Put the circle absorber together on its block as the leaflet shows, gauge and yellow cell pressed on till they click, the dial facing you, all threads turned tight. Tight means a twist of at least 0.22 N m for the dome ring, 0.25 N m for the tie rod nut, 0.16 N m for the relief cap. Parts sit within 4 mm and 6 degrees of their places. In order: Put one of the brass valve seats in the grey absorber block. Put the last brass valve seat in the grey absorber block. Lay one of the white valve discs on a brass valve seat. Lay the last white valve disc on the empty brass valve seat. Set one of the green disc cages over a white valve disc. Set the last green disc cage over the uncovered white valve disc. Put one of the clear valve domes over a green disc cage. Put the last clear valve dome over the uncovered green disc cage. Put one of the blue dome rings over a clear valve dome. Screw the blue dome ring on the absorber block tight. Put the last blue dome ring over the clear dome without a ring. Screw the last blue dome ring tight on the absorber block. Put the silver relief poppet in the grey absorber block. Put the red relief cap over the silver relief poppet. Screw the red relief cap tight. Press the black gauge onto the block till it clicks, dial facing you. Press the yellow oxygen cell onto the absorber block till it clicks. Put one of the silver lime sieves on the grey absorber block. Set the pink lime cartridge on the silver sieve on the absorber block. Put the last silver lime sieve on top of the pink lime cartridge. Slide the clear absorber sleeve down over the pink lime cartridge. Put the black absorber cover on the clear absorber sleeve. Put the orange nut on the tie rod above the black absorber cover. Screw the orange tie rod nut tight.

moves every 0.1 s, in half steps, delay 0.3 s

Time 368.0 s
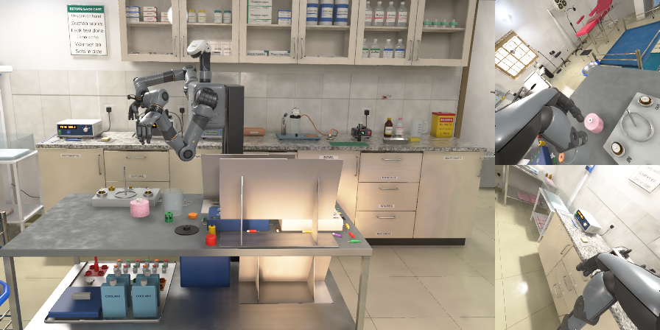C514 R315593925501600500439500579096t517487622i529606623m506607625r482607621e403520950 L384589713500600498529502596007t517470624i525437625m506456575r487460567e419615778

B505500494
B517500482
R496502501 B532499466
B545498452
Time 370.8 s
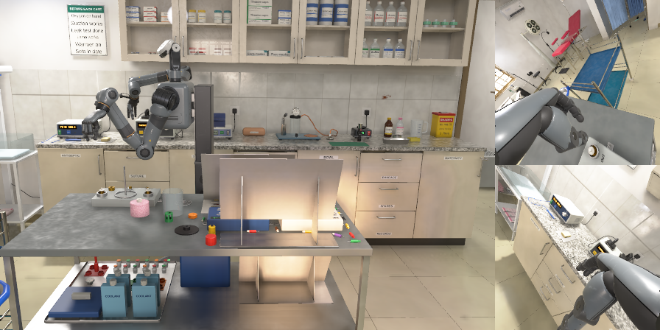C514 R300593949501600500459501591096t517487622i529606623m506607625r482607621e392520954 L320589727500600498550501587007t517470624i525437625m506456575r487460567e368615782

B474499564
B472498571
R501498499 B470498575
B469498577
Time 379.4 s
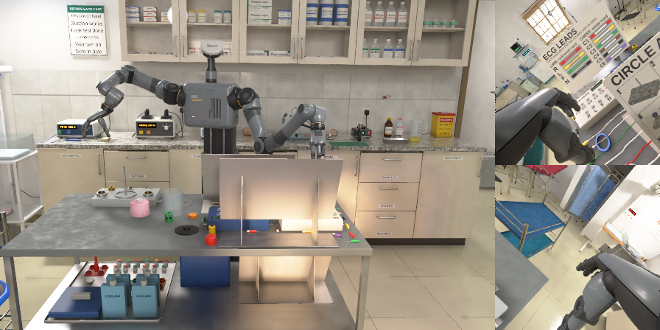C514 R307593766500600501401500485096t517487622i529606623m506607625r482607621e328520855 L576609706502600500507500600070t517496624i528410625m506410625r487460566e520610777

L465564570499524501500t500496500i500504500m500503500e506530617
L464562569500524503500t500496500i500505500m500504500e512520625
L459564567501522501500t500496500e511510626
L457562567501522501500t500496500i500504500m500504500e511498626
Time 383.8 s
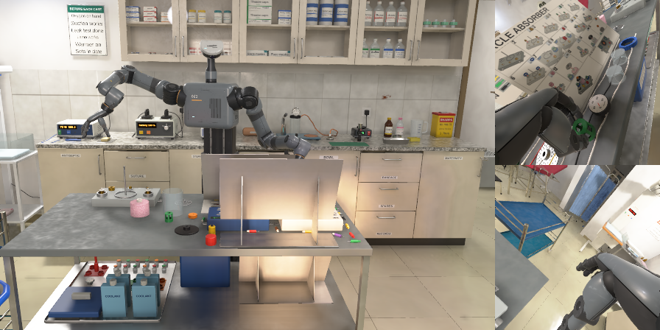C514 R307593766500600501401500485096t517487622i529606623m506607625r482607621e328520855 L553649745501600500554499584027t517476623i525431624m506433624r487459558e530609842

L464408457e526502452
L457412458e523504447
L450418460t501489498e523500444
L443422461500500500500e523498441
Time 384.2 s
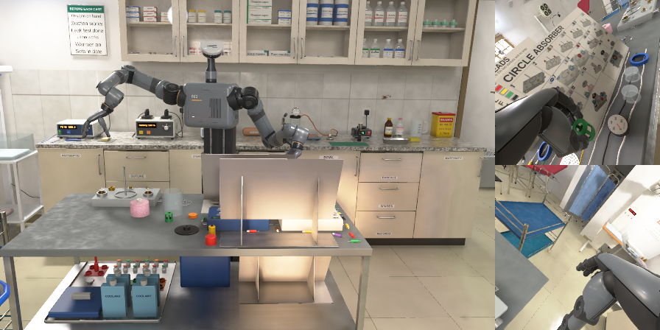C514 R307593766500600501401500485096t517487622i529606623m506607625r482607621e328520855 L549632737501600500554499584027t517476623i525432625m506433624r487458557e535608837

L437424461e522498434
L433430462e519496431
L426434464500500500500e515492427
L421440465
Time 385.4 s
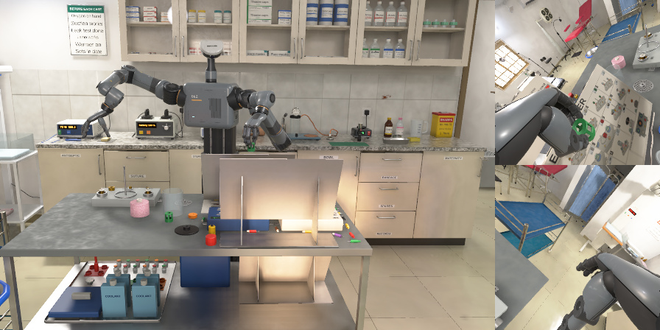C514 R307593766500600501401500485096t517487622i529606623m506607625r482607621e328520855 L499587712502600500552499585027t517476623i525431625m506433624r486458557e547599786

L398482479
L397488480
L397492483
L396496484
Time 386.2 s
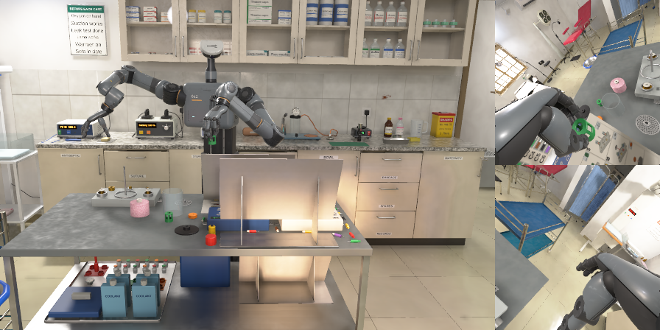C514 R307593766500600501401500485096t517487622i529606623m506607625r482607621e328520855 L458580703502600500552499586027t517476623i525431625m506433624r486458557e530589758

L397528497499500501500
L400536500
L404542504
L407548507
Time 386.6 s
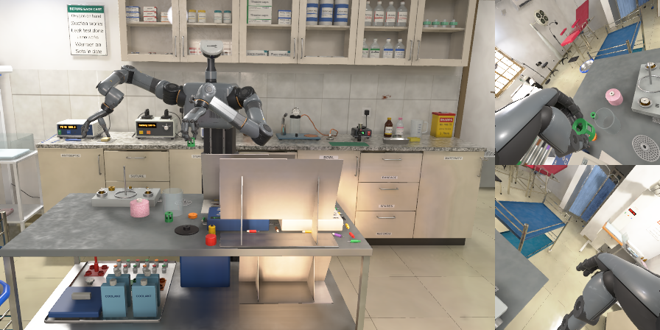C514 R307593766500600501401500485096t517487622i529606623m506607625r482607621e328520855 L432584700503600500552498586027t517476623i525431625m506433624r486458557e511586748

L409558510
L414566514
L423572519
L430578523
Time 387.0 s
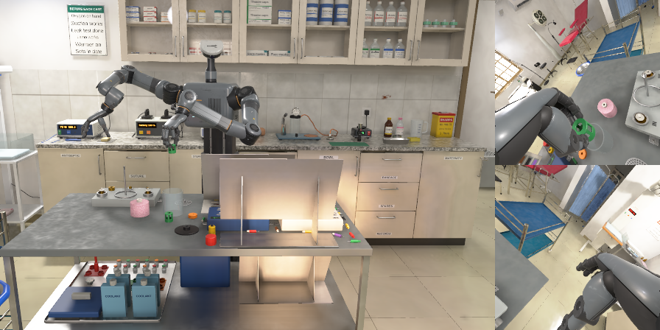C514 R307593766500600501401500485096t517487622i529606623m506607625r482607621e328520855 L414592700503600500552499586027t517476623i525431625m506433624r486458557e501586747

L439584526
L446588528e476512515
L456592532e486506508
L466590531e488514514
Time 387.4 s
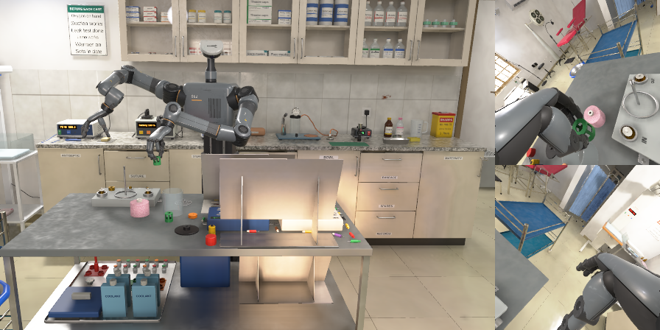C514 R307593766500600501401500485096t517487622i529606623m506607625r482607621e328520855 L395610704503600499552499586027t517476623i525431625m506433624r486458557e488590751

L478572527
L488548520
L494524511
hold
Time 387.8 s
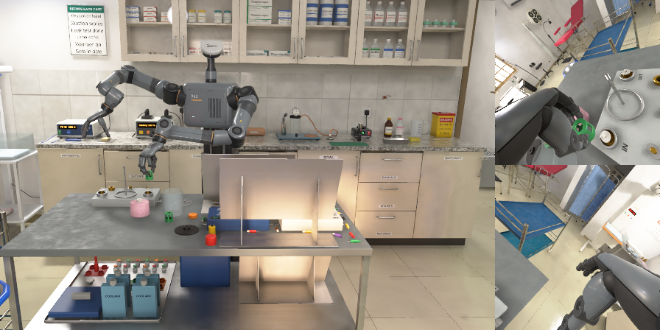C514 R307593766500600501401500485096t517487622i529606623m506607625r482607621e328520855 L386629710503600499552499586027t517476623i525431625m506433624r486458557e485592754

hold
hold
L500510497
L500520497500500503500
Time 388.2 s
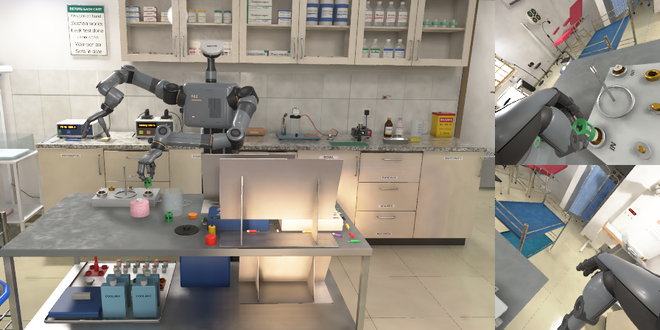C514 R307593766500600501401500485096t517487622i529606623m506607625r482607621e328520855 L385633712502600499552499585027t517476623i525431625m506433624r486458557e484593755

L501522499
L501518499
L500516500
L501518501
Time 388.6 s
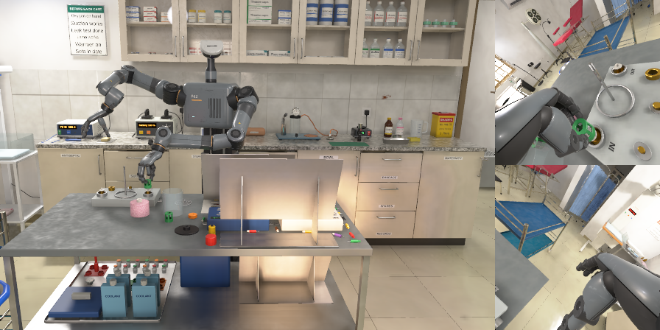C514 R307593766500600501401500485096t517487622i529606623m506607625r482607621e328520855 L385637711501600499552500585027t517476623i525431625m506433624r486458557e485594756

L501520501
L500518500
L500518500
L500518500
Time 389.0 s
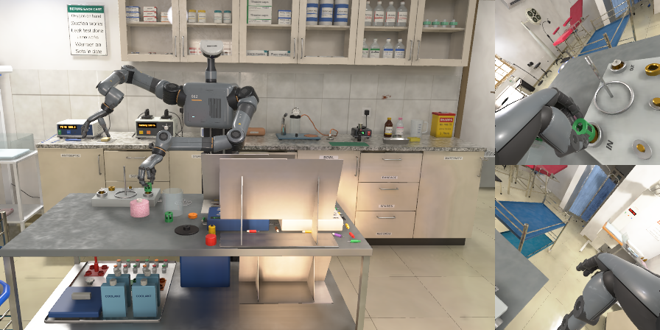C514 R307593766500600501401500485096t517487622i529606623m506607625r482607621e328520855 L385641711501600499552500585027t517476623i525431625m506433624r486458557e485595757

hold
hold
hold
L500502500t501492498i500505499m500503499
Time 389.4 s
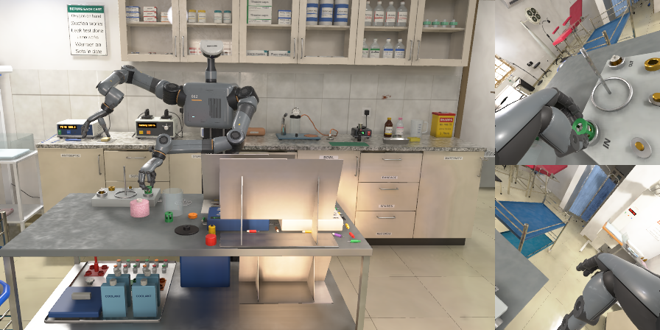C514 R307593766500600501401500485096t517487622i529606623m506607625r482607621e328520855 L385644711501600499552500585027t517476623i525431625m506433624r486458557e484596757

Lt500497500i500502500m500501500
Lt500501500i500499500m500499500
Lt500501500i500499500
Lt500502500i500498500m500498500
Lt500502500i500497500m500497500
Lt500505500i501494500m500493500r500501502
Lr500501505
Lr500501505
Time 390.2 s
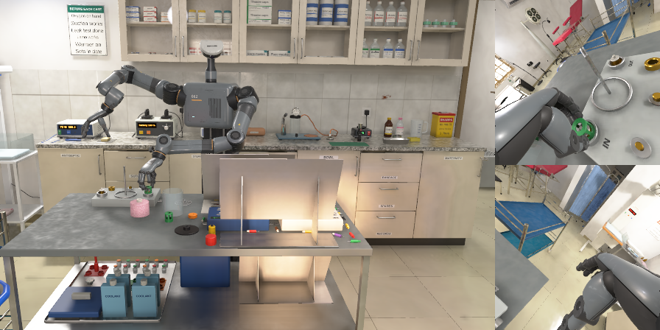C514 R307593766500600501401500485096t517487622i529606623m506607625r482607621e328520855 L385645711501600499552500585032t516478624i526429625m506430624r486458557e484596758

Lr500501506
L500496500m500499500r500501505
L500480500r500501504
L503464503
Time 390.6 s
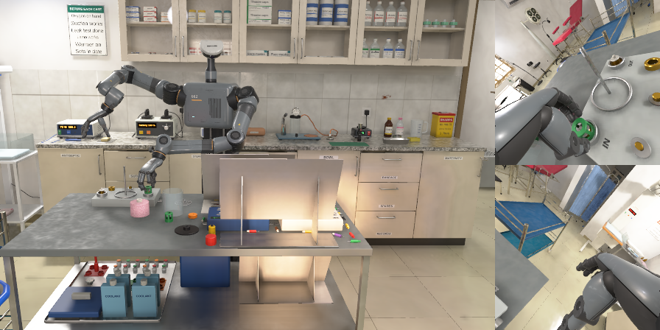C514 R307593766500600501401500485096t517487622i529606623m506607625r482607621e328520855 L385644711501600499552500585042t516482624i526424625m506425624r487459562e484596758

L520458517r500500501
L542460535e545506495
L560464550
L571466559
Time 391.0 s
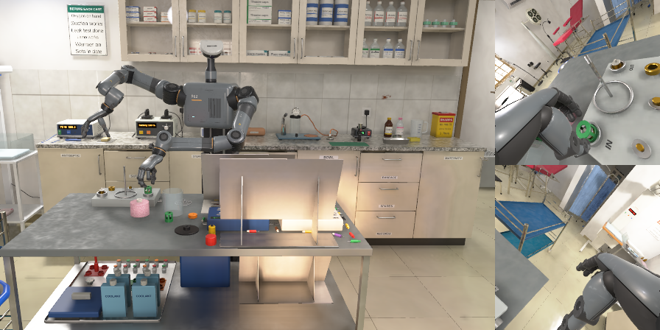C514 R307593766500600501401501485096t517487622i529606623m506607625r482607621e328520855 L387638713501600499552500585042t516483624i526424625m506424624r487460566e487596757

L576466563
L577468565
L577470565e566508516
L574472562
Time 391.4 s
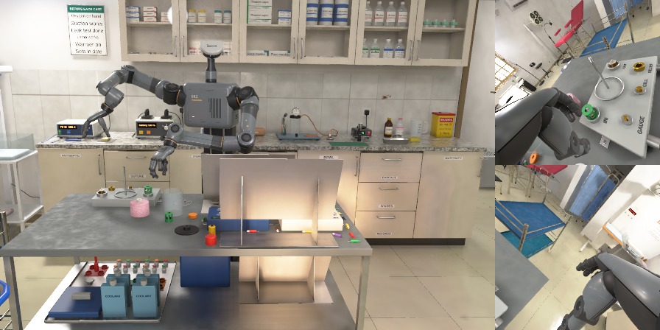C514 R307593766500600501401500485096t517487622i529606623m506607625r482607621e328520855 L401630726501600499552501585042t516483624i526424625m506424624r487460566e502600759

L563474553
L549480542
L527490524
L508498509
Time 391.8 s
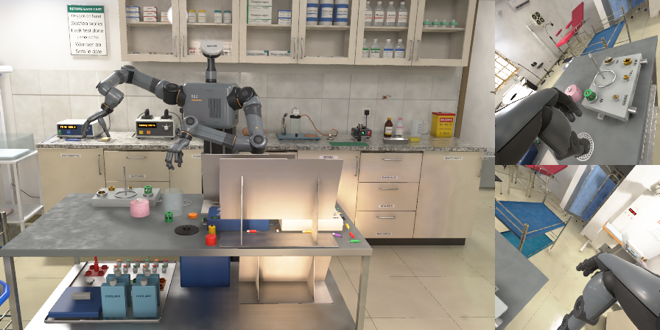C514 R307593766500600501401501485096t517487622i529606623m506607625r482607621e328520855 L416624739501600499552501585042t516483624i526424625m506424624r487460566e516601763

hold
hold
hold
R501508501e500510500 L501508501e500508497
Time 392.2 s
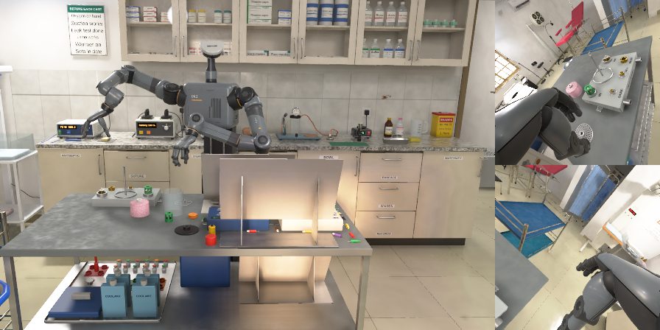C514 R307593766500600501401500485096t517487622i529606623m506607625r482607621e328520855 L420622742501600499552500585042t516483624i526424625m506424624r487460566e518602765

R501524501e500526500 L501524501e500524497
R500540500e500538500 L500540500e500538500
R499550499e499542499 L500550497e503542503
R499550499e497542497 L500550497e503542503
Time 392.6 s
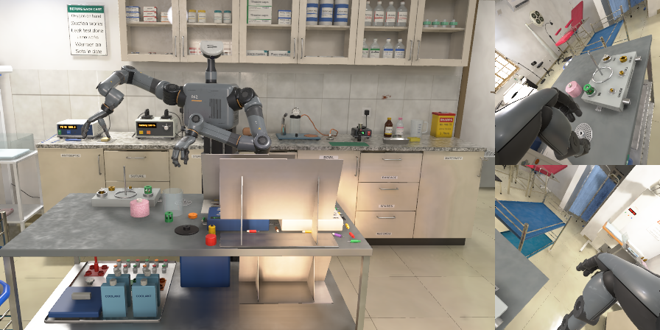C514 R307596766500600501401500485096t517487622i529606623m506607625r482607621e328522855 L420625743501600499552500585042t516483624i526424625m506424624r487460566e518604764

R500544500e499542499 L500544500e501542501
R501538501e500540500 L501540501e500540500
R501532501e501538501 L501532501e499538499
R500518500e503530503 L500518500e496530496
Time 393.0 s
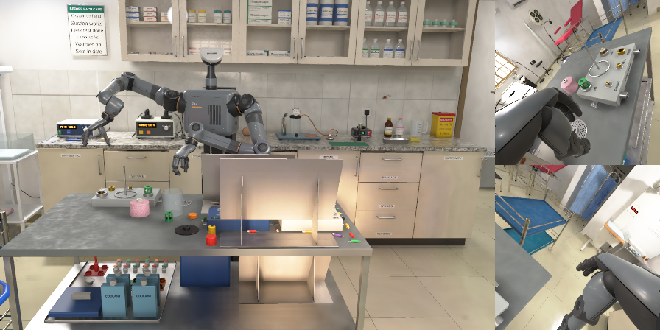C514 R307607766500600501401501485096t517487622i529606623m506607625r482607621e328532854 L420636742502600499552500585042t516483624i526424625m506424624r487460566e519613765

hold
hold
hold
hold
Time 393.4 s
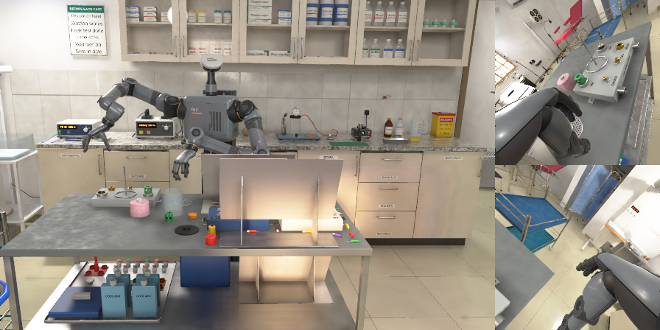C514 R307611766500600501401500485096t517487622i529606623m506607625r482607621e328538855 L420640742501600499552500585042t516483624i526424625m506424624r487460566e518620764

L500498497
L497478480
L496456462t500501500i500499500m500499500
L498438443500498500500
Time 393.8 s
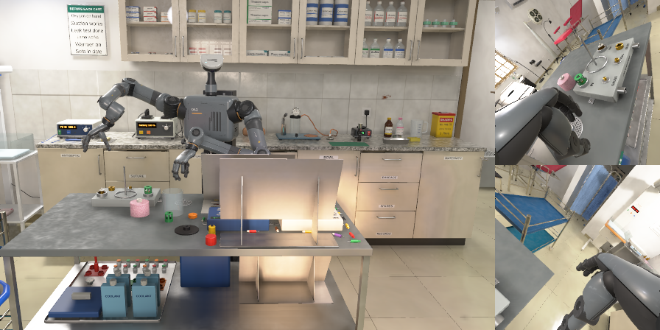C514 R307611766500600501401500485096t517487622i529606623m506607625r482607621e328538855 L420640742501600499552500585042t516483624i526424625m506424624r487460566e518619764

L502428431i500499500m500499500
L508424425500496500500m500499500
L512424424t500501500i500499500m500499500
L521424424499496499500
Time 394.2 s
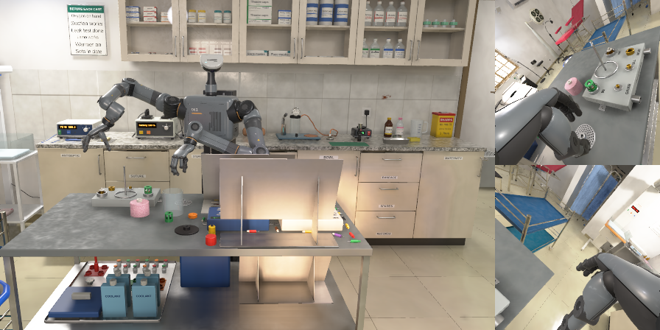C514 R307611766500600501401500485096t517487622i529606623m506607625r482607621e328538855 L419627730501600499551500586044t516483624i526423625m506423624r487460566e514615758

L528428423t500502500i500499500m500499500
L536432423500496500500i500499500e509458472
L543436424i500498500m500499500
L550440426499496501500m500499500
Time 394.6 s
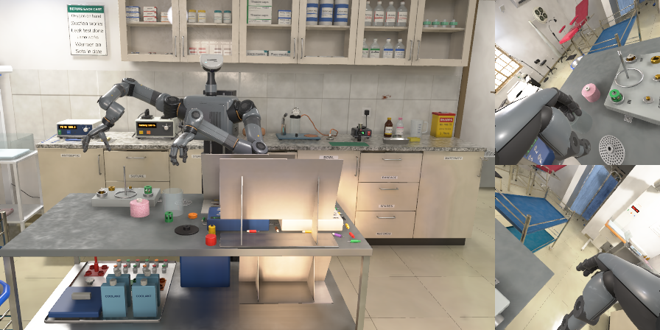C514 R307611766500600501401500485096t517487622i529606623m506607625r482607621e328538855 L424610713502600499549500587046t516484624i526422625m506422624r487460566e512607751

L556444429t501502500m500498500
L563450430499496499500i500499500
L570456432499496499500i500499500
L577462433t500501500m500499500
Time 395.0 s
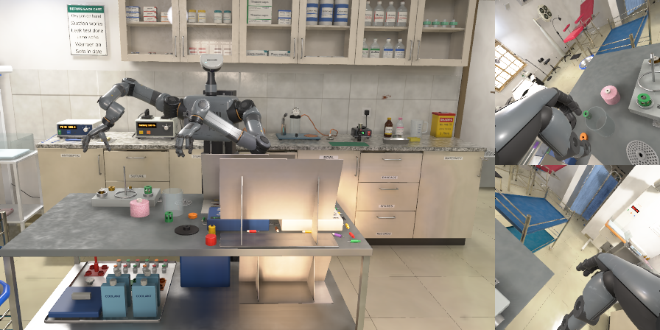C514 R307611766500600501401500485096t517487622i529606623m506607625r482607621e328538855 L435597697501600500547500588048t516486624i527420625m506421624r487460566e516599746

L581466437500496500500t500501500i500499500m500499500
L586472442i500499500
L590478446499496501500t500502500i500498500m500499500
L595484449m500499500
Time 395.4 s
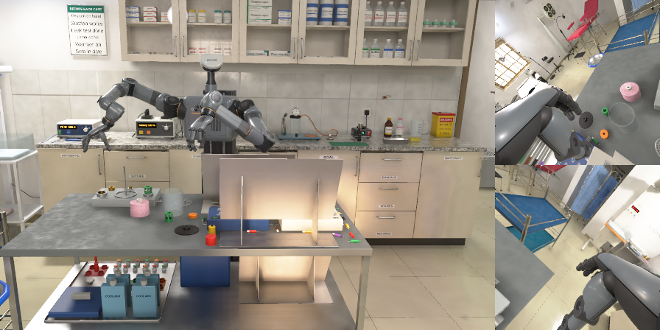C514 R307611766500600501401500485096t517487622i529606623m506607625r482607621e328538855 L451588683502600500544499590051t517487624i527420625m506419624r487460566e522593745

L597490453500496500500m500498500
L600496459t500501500i500499500
L601502463499496499500t500501500i500499500
L602508467i500499500m500499500
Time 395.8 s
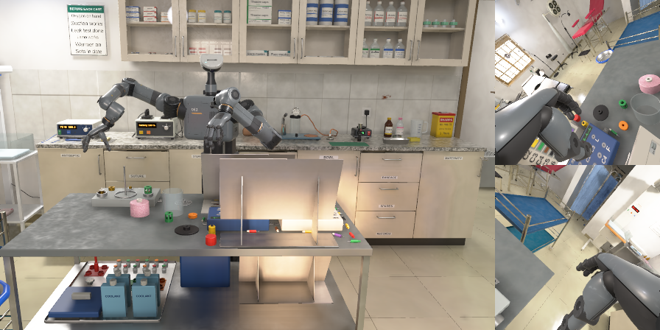C514 R307611766500600501401500485096t517487622i529606623m506607625r482607621e328538855 L472584672501600500542500591054t517489624i527418625m506418624r487460566e530590747

L604512472500496500500t500502500i500499500m500499500
L604518477i500499500
L602522482500496500500i500498500m500499500
L602528487499496499500m500499500
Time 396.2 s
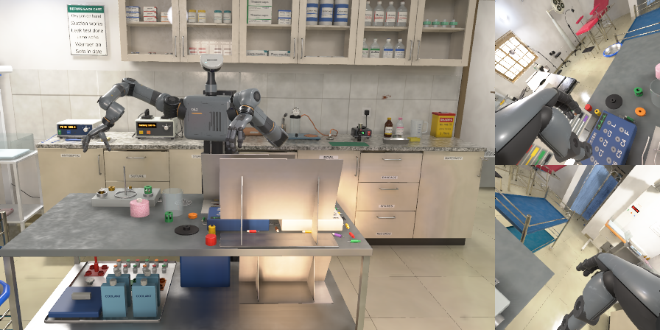C514 R307611766500600501401500485096t517487622i529606623m506607625r482607621e328538855 L495585664501600500540500592056t517490624i527417625m506417624r487460566e538589752

L601532491499496499500t500501500m500498500
L600536497m500499500
L600540503501496499500t500502500i500499500m500498500
L596546507m500499500
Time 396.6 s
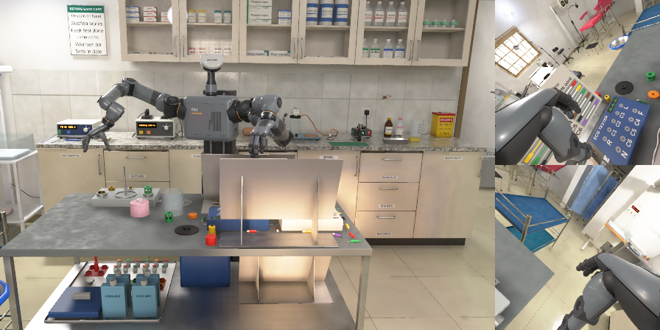C514 R307611766500600501401500485096t517487622i529606623m506607625r482607621e328538855 L518591661501600499538500593059t517491624i527415625m506415624r487460566e545590758

L595552511500496500500t500502500i500498500m500499500
L589556517m500499500
L587558521499498499500
L585560527499496499500t500501500i500499500m500499500
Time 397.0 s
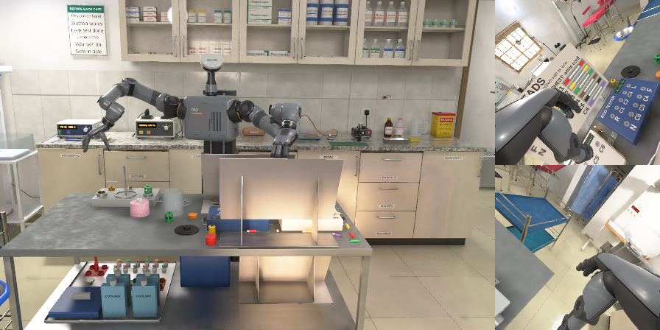C514 R307611766500600501401500485096t517487622i529606623m506607625r482607621e328538855 L539601663501600500536500593062t517493624i527414625m506414624r487460566e551592765

L579564532500496500500t500501500i500499500m500499500
L574568536m500499500
L570572541501496499500t500502500i500499500m500498500
L564574543i500499500
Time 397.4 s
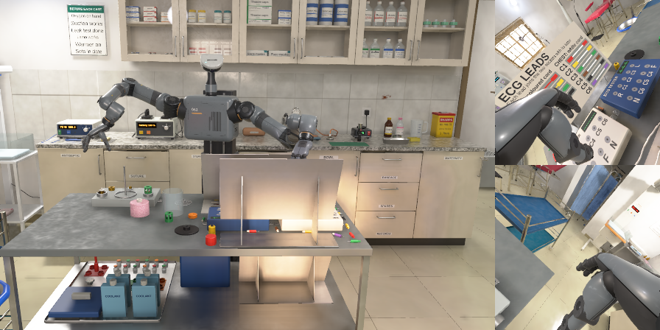C514 R307611766500600501401500485096t517487622i529606623m506607625r482607621e328538855 L556612668501600499534500594064t517493624i527413625m506413624r487460566e555595772

L560576547500498500500i500498500
L553576552500496500500i500499500
L549578556t500501500i500499500m500499500
L543574556i500499500
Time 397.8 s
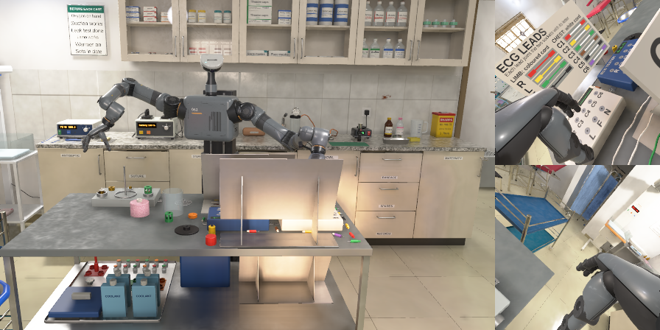C514 R307611766500600501401500485096t517487622i529606623m506607625r482607621e328538855 L572630678502600500533500595067t517495624i527412625m506411624r487460566e558602784

L536572554500498500500
L525554543500496500500
L514536528
L505516514
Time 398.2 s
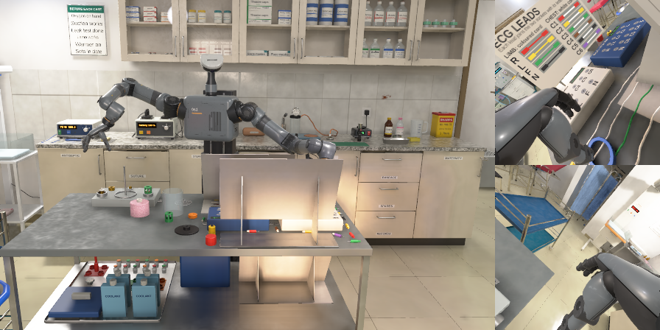C514 R307611766500600501401500485096t517487622i529606623m506607625r482607621e328538855 L582647690501600500531500595069t516496624i527410625m506410624r487460566e558608795

hold
L500500500
hold
L500504500
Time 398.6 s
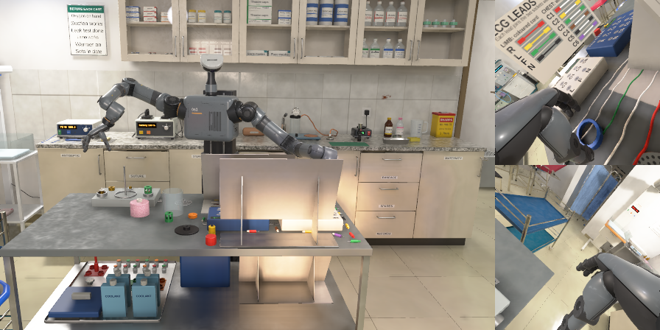C514 R307611766500600501401500485096t517487622i529606623m506607625r482607621e328538855 L584652694502600500530500595069t516496624i527410625m506410624r487460566e558609799

L500518503
L500532503
L500536503
L500532500501500499500
L500520500
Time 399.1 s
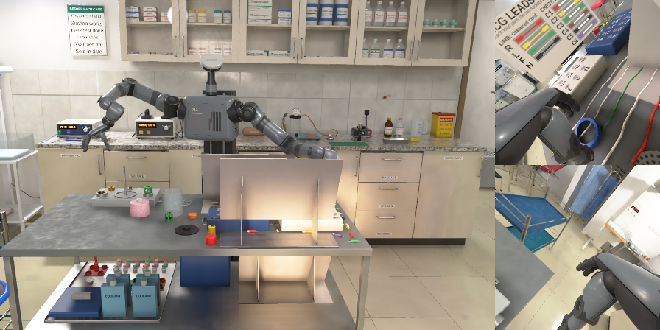C514 R307611766500600501401500485096t517487622i529606623m506607625r482607621e328538855 L584656694502600500530500595069t516496624i527410625m506410624r487460566e557610798

R500500500
hold
Lt500497500i500502500m500503500
Lt500495500i500504500m500505500
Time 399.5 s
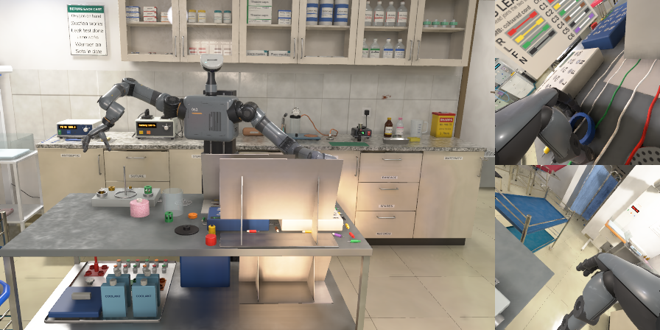C514 R307611766500600501401500485096t517487622i529606623m506607625r482607621e328538855 L584660694502600500530499595069t516496624i527410625m506410624r487460566e556611798

Li500504500m500505500
Lt500496500i500504500m500505500
Lt500496500i500504500m500505500
Lt500496500i500505500m500505500
Lt500496500i500505500m500505500
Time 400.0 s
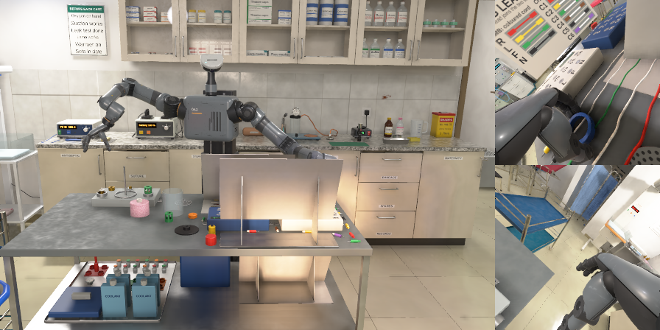C514 R307611766500600501401500485096t517487622i529606623m506607625r482607621e328538855 L584660694502600500530499595060t517492624i527414625m506415624r487460566e556611798

Lt500496500i500505500m500501500
Lt500501500i500505500m500499500
Lt500495500i500502500m500502500
Lt501488499i500504499m500506499r500500497
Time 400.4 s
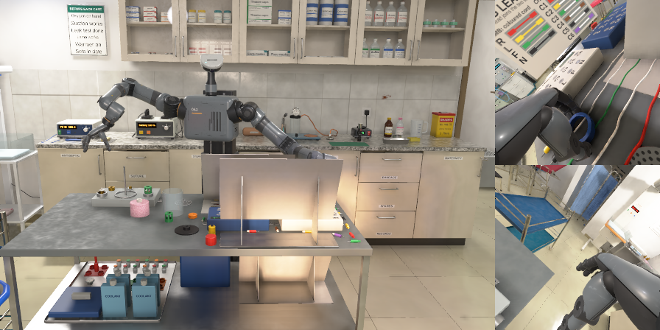C514 R307611766500600501401500485096t517487622i529606623m506607625r482607621e328538855 L584660694502600500530499595052t517489624i527419625m506420625r487460566e556611798

Lt501482498i500506499m500508498
Lr500500497
Lt501483498i499509499m500509498r500500497
Lr500500497
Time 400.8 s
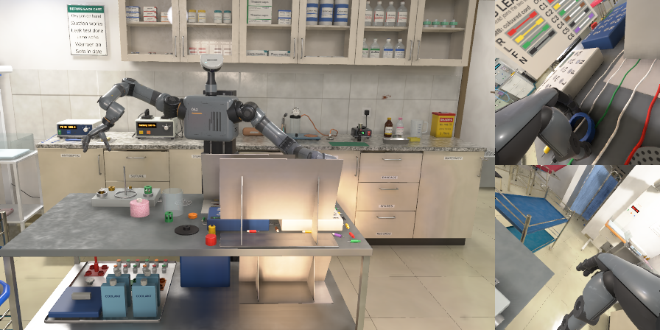C514 R307611766500600501401500485096t517487622i529606623m506607625r482607621e328538855 L584660694502600500530499595050t517487624i527420624m506421624r487460564e556611798

Lr500500497
hold
Lr500499497
R504502496499500499500
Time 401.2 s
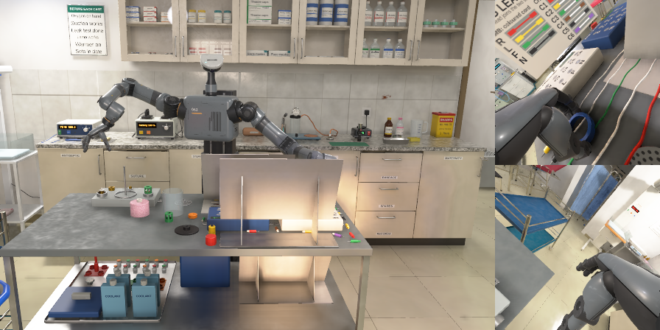C514 R307611766500600501401500485096t517487622i529606623m506607625r482607621e328538855 L584660694502600500530499595050t516487624i527420624m506421624r487460560e556611798

R516506487496498493500
R533510476490496487500 Lr500499499
R550514462486496480500
R570516451481496471500
R587516440476496464500
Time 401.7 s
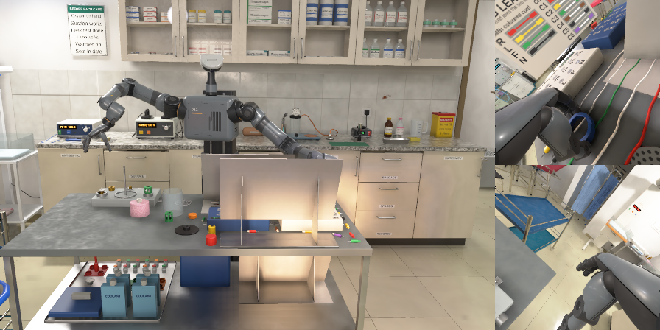C514 R310612764504600499401504484096t517487622i529606623m506607625r482607621e328538854 L584660694502600500530499595050t516487624i527420624m506421624r487459558e556611798

R603512433471496456500
R621504427468500447500
R634490423467504437500
R640472420464510429500
